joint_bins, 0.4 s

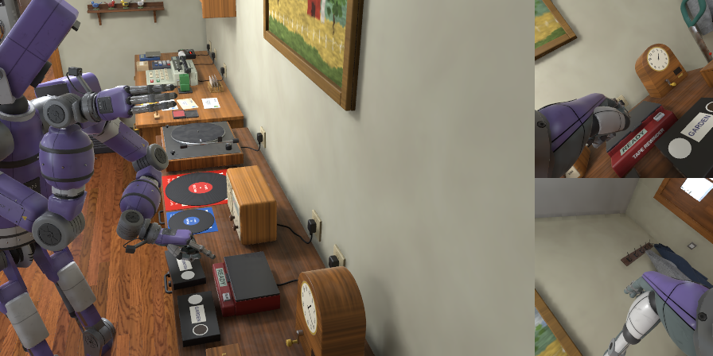R joints 70 -15 -20 122 -3 -76 83, 512 68 698, 53 85 -1, 81 -50 29, 96, tips 15 -12 123, 21 106 124, 4 106 125, -13 107 122. L joints 33 44 -66 114 -35 -88 101, 419 226 108, 42 23 -88, -76 -43 -48, 0, tips 33 -80 95, 29 -114 120, 6 -39 69, -10 -37 60. Torso joints 487. Camera 1255 -705 1024, -47 76 -46, 85 52 -1

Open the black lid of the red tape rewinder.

128 128 128 128 128 128 128 255 128 128 128 128 128 128 128 128 128 128 128 128 125 121 126 101 117 144 141 0 128 129 128 128 129 128 128 127 124 128 128 127 128
